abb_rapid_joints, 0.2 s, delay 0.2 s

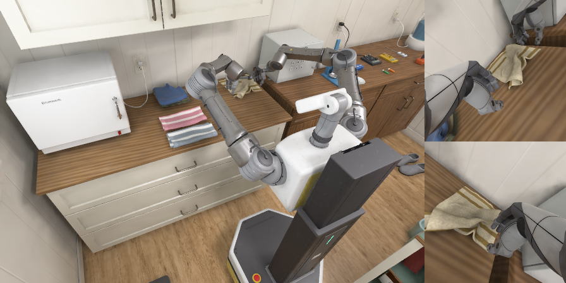R joints 103 59 -106 74 -92 43 -137, 788 -241 519, 8 0 -100, 100 0 8, 37, tips 14 24 134, 25 77 135, 7 78 135, -11 78 131. L joints 111 39 -105 75 -85 41 -138, 734 -23 541, 7 -3 -100, -92 38 -8, 30, tips 15 -28 134, 24 -74 135, 7 -74 135, -11 -74 131. Torso joints 539. Base. Camera -358 633 1375, 63 -31 -71, -42 -91 3
T_ROB_R: MoveAbsJ [103.1,58.9,-105.7,74.1,-91.5,42.6,-136.7], vmax, fine, tool0;
T_ROB_R: g_MoveTo 37.4;
T_ROB_R: Set_thumb [14.2,24.0,134.2];
T_ROB_R: Set_index [24.7,77.5,135.4];
T_ROB_R: Set_middle [6.7,77.7,135.0];
T_ROB_R: Set_ring [-11.4,78.2,131.1];
T_ROB_L: MoveAbsJ [111.1,38.6,-104.8,74.6,-85.2,40.6,-138.3], vmax, fine, tool0;
T_ROB_L: g_MoveTo 29.9;
T_ROB_L: Set_thumb [14.8,-27.6,134.2];
T_ROB_L: Set_index [24.4,-73.6,134.9];
T_ROB_L: Set_middle [6.6,-73.8,134.9];
T_ROB_L: Set_ring [-11.3,-74.5,131.5];
Set_torso [539.4];
Set_base [0.0,0.0,0.0];

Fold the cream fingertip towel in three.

T_ROB_R: MoveAbsJ [102.5,58.5,-105.7,73.6,-91.8,42.1,-136.6], vmax, fine, tool0;
T_ROB_R: g_MoveTo 37.5;
T_ROB_R: Set_thumb [14.3,23.8,134.2];
T_ROB_R: Set_index [24.7,77.3,134.9];
T_ROB_R: Set_middle [6.6,77.7,134.9];
T_ROB_R: Set_ring [-11.3,77.4,131.3];
T_ROB_L: MoveAbsJ [108.0,33.6,-102.6,67.0,-83.4,39.7,-144.1], vmax, fine, tool0;
T_ROB_L: g_MoveTo 30.1;
T_ROB_L: Set_thumb [14.3,-27.4,134.1];
T_ROB_L: Set_ring [-11.3,-74.0,131.4];
Set_base [0.0,0.1,0.0];
